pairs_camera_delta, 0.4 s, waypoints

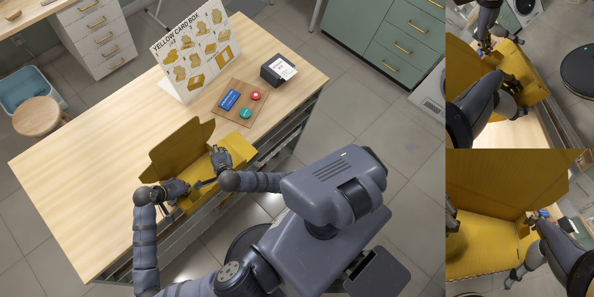R -21 82 1188, 0 35 94, -26 -91 33, 96, tips 14 -27 114, 21 120 114, 3 126 111, -12 119 114, -29 116 94. L -164 194 1156, -2 47 88, -73 60 -33, 40, tips 15 -21 124, 21 -75 125, 4 -76 125, -12 -73 122, -28 -74 109. Base. Camera 2025, -1 -44 -90

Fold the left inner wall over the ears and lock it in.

R: position x=-1 y=+1 z=+3 rotation rx=-0.9 ry=+0.2 rz=-0.2 thumb thumb_x=+2 thumb_y=+1 thumb_z=+0 index index_x=-1 index_y=+1 index_z=+0 middle middle_x=+1 middle_y=-3 middle_z=+2 ring ring_x=+0 ring_y=+0 ring_z=+0 | L: position x=-4 y=+5 z=+8 rotation rx=-1.0 ry=-1.2 rz=+0.6 grip=-19 thumb thumb_x=+0 thumb_y=-13 thumb_z=-2 index index_x=-1 index_y=+9 index_z=-1 middle middle_x=+0 middle_y=+5 middle_z=+0 ring ring_x=+0 ring_y=+5 ring_z=+0 little little_x=+0 little_y=+4 little_z=+0 | base forward=+0 left=+0 turn_left=+0.0
